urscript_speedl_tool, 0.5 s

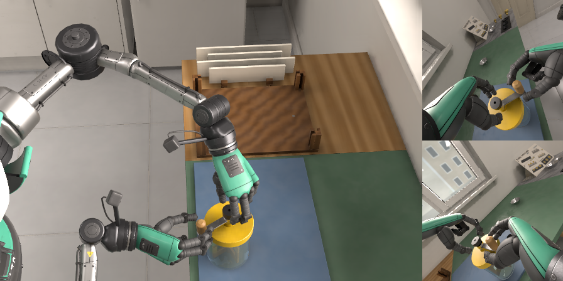R -30 968 631, 73 29 62, 64 2 -76, 34, tips 14 23 124, 24 71 125, 6 72 125, -10 40 66, -21 39 60. L 34 960 669, 0 100 0, -49 0 87, 43, tips 15 -18 124, 24 -76 126, 7 -76 125, -10 -41 61, -22 -40 57. Base. Camera 1146, 0 74 67, 100 1 0

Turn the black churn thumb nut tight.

speedl(in_tool([0.000, 0.000, 0.000, 0.00, 0.00, 0.00]), a=5) # right
rq_move(164) # right
set_thumb([0.000, 0.000, 0.000]) # right
set_index([0.000, 0.000, 0.000]) # right
set_middle([0.000, 0.000, 0.000]) # right
set_ring([0.000, 0.000, 0.000]) # right
set_little([0.000, 0.000, 0.000]) # right
speedl(in_tool([0.002, 0.000, 0.002, 0.00, 0.00, -1.64]), a=5) # left
rq_move(140) # left
set_thumb([0.000, 0.000, 0.000]) # left
set_index([0.000, 0.000, 0.000]) # left
set_middle([0.000, 0.000, 0.000]) # left
set_ring([0.001, 0.001, 0.002]) # left
set_little([0.002, 0.003, 0.005]) # left
set_base([0.000, 0.000, 0.000])
